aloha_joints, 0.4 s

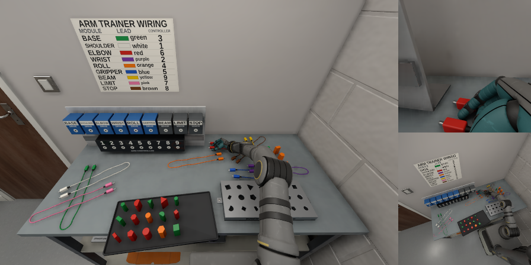R joints 15 66 11 63 77 37 -50, 688 69 11, 7 79 -61, 100 -9 0, 13, tips 13 21 104, 13 57 105, 5 37 63. Torso joints 534. Base. Camera 26 158 667, 77 -1 -63, -1 -100 0
[0.264, 1.152, 0.198, 1.103, 1.344, 0.647, -0.878, 0.16, 0.013, 0.021, 0.104, 0.013, 0.057, 0.105, 0.005, 0.037, 0.063, 0.534, 0.000, 0.000, 0.000]

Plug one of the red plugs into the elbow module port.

[0.264, 1.153, 0.198, 1.103, 1.344, 0.647, -0.878, 0.09, 0.013, 0.026, 0.104, 0.013, 0.053, 0.105, 0.005, 0.036, 0.063, 0.534, 0.000, 0.000, 0.000]
